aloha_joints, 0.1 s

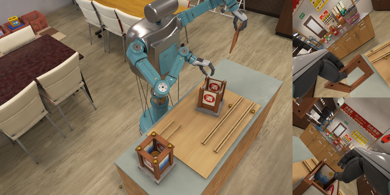R joints 63 14 -73 127 4 -99 68, 442 30 1108, 44 11 -89, 86 23 45, 22, tips 15 28 124, 21 65 125, 4 65 125. L joints 121 73 -83 115 81 -94 51, 441 360 1270, 0 0 -100, -98 -20 0, 4, tips 14 -36 124, 21 -55 125, 4 -55 125. Torso joints 380. Base. Camera 971 -1005 2101, -52 45 -73, 73 68 -10
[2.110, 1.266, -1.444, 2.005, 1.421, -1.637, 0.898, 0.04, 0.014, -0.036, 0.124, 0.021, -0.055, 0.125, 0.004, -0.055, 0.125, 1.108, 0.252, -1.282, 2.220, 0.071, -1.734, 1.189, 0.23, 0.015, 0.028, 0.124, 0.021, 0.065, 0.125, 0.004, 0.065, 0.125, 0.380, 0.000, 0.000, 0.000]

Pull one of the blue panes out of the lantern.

[2.111, 1.266, -1.444, 2.005, 1.421, -1.638, 0.898, 0.00, 0.019, -0.061, 0.113, 0.020, -0.039, 0.118, 0.004, -0.046, 0.121, 1.108, 0.242, -1.194, 2.182, 0.248, -1.783, 1.145, 0.23, 0.015, 0.028, 0.124, 0.021, 0.065, 0.125, 0.004, 0.066, 0.125, 0.380, 0.000, 0.000, 0.000]
